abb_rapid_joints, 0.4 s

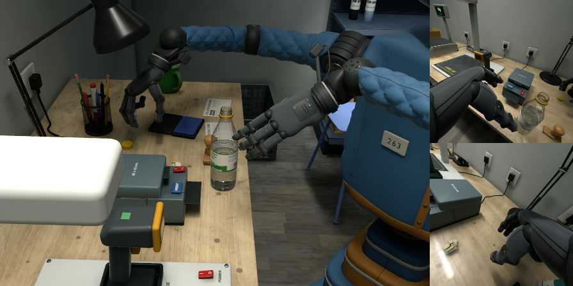R joints -24 80 45 98 83 -63 24, 489 -569 103, 8 24 -97, 95 -31 1, 49, tips 17 14 124, 26 79 125, 6 80 125, -13 41 67. L joints 114 -2 -89 103 -128 69 -46, 457 -221 210, 5 -67 -75, -100 -6 -1, 92, tips 17 8 123, 28 -100 125, 6 -101 125, -18 -102 121. Torso joints 285. Camera 1076 268 673, -60 -60 -53, -72 70 2
T_ROB_R: MoveAbsJ [-24.3,80.1,44.8,97.9,82.9,-62.6,23.6], vmax, fine, tool0;
T_ROB_R: g_MoveTo 49.2;
T_ROB_R: Set_thumb [16.9,13.5,123.8];
T_ROB_R: Set_index [26.4,78.7,124.9];
T_ROB_R: Set_middle [5.6,79.7,124.8];
T_ROB_R: Set_ring [-13.1,40.5,67.0];
T_ROB_L: MoveAbsJ [113.5,-1.5,-89.1,102.9,-127.6,69.1,-46.4], vmax, fine, tool0;
T_ROB_L: g_MoveTo 92.3;
T_ROB_L: Set_thumb [16.8,8.0,123.4];
T_ROB_L: Set_index [28.4,-100.1,125.4];
T_ROB_L: Set_middle [5.6,-101.5,124.8];
T_ROB_L: Set_ring [-17.5,-102.0,121.0];
Set_torso [284.9];

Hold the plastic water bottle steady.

T_ROB_R: MoveAbsJ [-29.9,92.5,35.5,86.3,82.5,-51.4,17.2], vmax, fine, tool0;
T_ROB_R: g_MoveTo 48.4;
T_ROB_R: Set_thumb [16.9,14.6,123.8];
T_ROB_R: Set_index [26.4,79.7,124.9];
T_ROB_R: Set_middle [5.6,79.7,123.8];
T_ROB_R: Set_ring [-13.2,40.5,66.8];
T_ROB_L: MoveAbsJ [102.2,-5.5,-91.8,104.7,-148.4,68.3,-31.7], vmax, fine, tool0;
T_ROB_L: g_MoveTo 92.1;
T_ROB_L: Set_thumb [16.9,8.1,123.5];
T_ROB_L: Set_index [28.5,-101.4,125.3];
T_ROB_L: Set_middle [5.6,-101.5,125.1];
T_ROB_L: Set_ring [-18.0,-102.0,121.0];
Set_torso [284.1];
